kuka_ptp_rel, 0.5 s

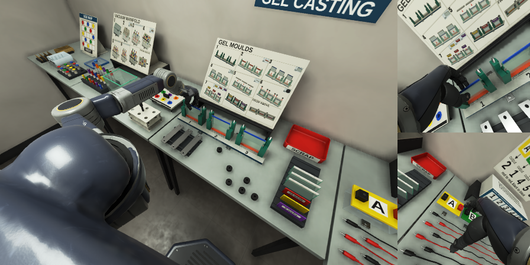R joints 80 66 -63 111 62 -87 17, 452 -359 203, 0 0 -100, 100 0 0, 96, tips 15 -12 123, 21 106 124, 4 106 125, -13 107 122, -28 104 102. L joints 73 78 -90 73 81 -47 -2, 573 450 105, 5 -2 -100, -100 4 -5, 13, tips 15 -33 125, 24 -61 125, 6 -61 125, -10 -41 59, -22 -40 54. Torso joints 559. Base. Head 37 49. Camera 95 47 618, 52 40 -75, 60 -80 0

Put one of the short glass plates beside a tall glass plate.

R: PTP_REL {A1 -0.06, A2 0.18, A3 0.17, A4 -0.03, A5 0.18, A6 -0.12, A7 0.05}
L: PTP_REL {A1 1.11, A2 3.36, A3 0.65, A4 6.20, A5 -1.23, A6 -2.46, A7 6.45}
L: GRIP(13.9)
L: SET_ring({ring_x 0.1, ring_y 0.3, ring_z 4.2})
L: SET_little({little_x 0.6, little_y 0.4, little_z 2.3})
SET_torso({t1 -1.2})
